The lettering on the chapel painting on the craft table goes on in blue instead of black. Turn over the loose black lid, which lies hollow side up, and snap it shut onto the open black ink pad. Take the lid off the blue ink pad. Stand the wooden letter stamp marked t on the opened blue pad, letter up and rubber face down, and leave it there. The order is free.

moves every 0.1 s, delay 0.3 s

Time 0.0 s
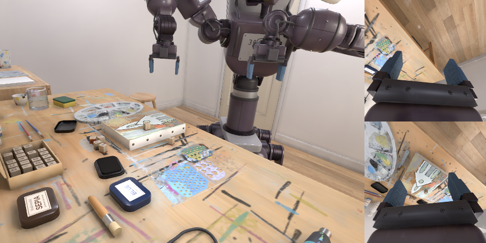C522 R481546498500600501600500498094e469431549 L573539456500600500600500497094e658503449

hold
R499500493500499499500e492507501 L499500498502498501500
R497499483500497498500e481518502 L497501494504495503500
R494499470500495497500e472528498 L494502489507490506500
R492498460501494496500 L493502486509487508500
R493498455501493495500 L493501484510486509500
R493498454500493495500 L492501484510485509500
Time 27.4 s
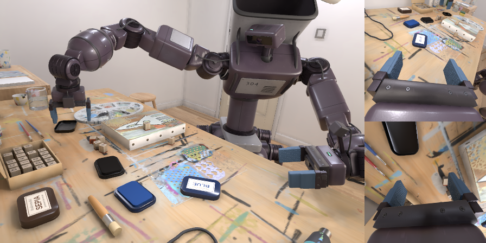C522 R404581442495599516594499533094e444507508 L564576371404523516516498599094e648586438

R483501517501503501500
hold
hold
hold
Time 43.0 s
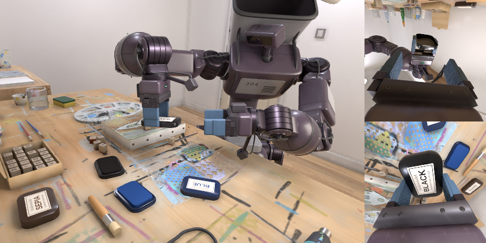C522 R482563398506599491471493405070e447532482 L519558394401510510489490401094e625586442

R470511500503519500500
R471511501503519501500
R471512501503519501500
R470511501503520501500
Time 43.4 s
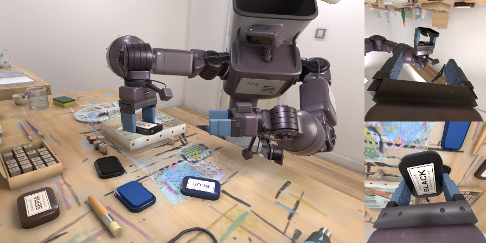C522 R470568398503600494445497416070e446532484 L520558393401510510489490401094e625586442

R470512501503520501500e499499503
R470511501502520501500e499498502
R476515500502516501500e500501500
R484522500501510500500
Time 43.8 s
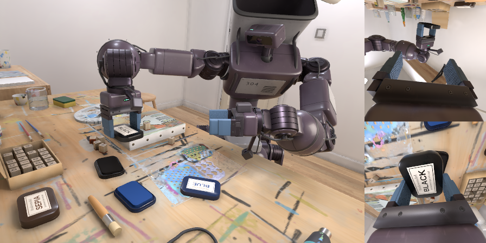C522 R458572398501600498425499434070e445532485 L520558393401510510489490401094e625586442

R493523500501504500500
R498514500
hold
hold
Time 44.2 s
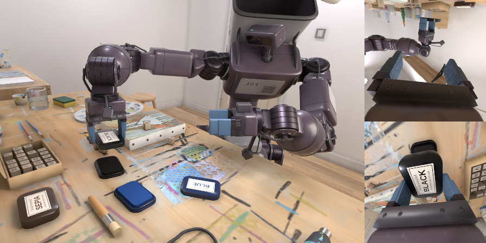C522 R449581399500600500413500450070e445533485 L520558394401510510489490401094e625586441

hold
hold
R500500500
R500504499
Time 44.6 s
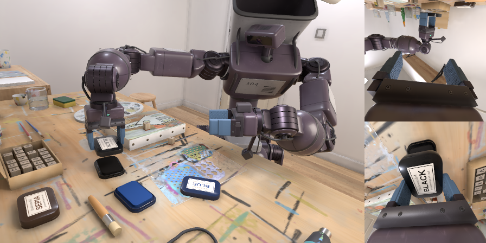C522 R449581399500600500413500450070e445533485 L520558394401510510489490401094e625586441

R501512498
R502522496
R502527496
R501526497500500501500
